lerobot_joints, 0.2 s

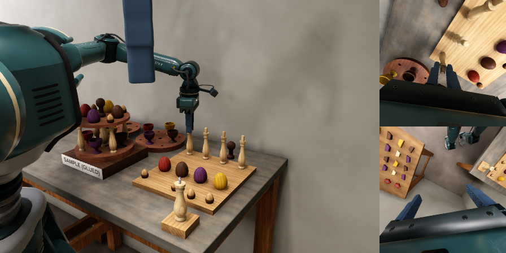R joints 5 133 27 112 -37 97 -146, 298 -291 456, 0 0 -100, 0 100 0, 110. L joints 99 72 -112 93 -88 77 0, 441 437 120, 0 1 -100, -35 -94 0, 18. Torso joints 464. Base. Camera 303 -603 492, 12 94 -33, 99 -13 -1
{"right_j1.pos": 5.5, "right_j2.pos": 133.4, "right_j3.pos": 27.1, "right_j4.pos": 111.8, "right_j5.pos": -37.3, "right_j6.pos": 97.5, "right_j7.pos": -145.5, "right_grip.pos": 100, "left_j1.pos": 98.8, "left_j2.pos": 72.4, "left_j3.pos": -111.9, "left_j4.pos": 93.5, "left_j5.pos": -88.4, "left_j6.pos": 76.7, "left_j7.pos": 0.2, "left_grip.pos": 17, "t1.pos": 463.6, "forward.pos": 0.0, "left.pos": 0.0, "turn_left.pos": 0.0}

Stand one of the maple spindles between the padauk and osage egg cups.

{"right_j1.pos": 5.5, "right_j2.pos": 133.3, "right_j3.pos": 27.0, "right_j4.pos": 111.8, "right_j5.pos": -37.3, "right_j6.pos": 97.5, "right_j7.pos": -145.5, "right_grip.pos": 100, "left_j1.pos": 100.3, "left_j2.pos": 73.0, "left_j3.pos": -110.9, "left_j4.pos": 94.0, "left_j5.pos": -88.0, "left_j6.pos": 79.2, "left_j7.pos": 0.1, "left_grip.pos": 9, "t1.pos": 463.7, "forward.pos": 0.0, "left.pos": 0.0, "turn_left.pos": 0.0}
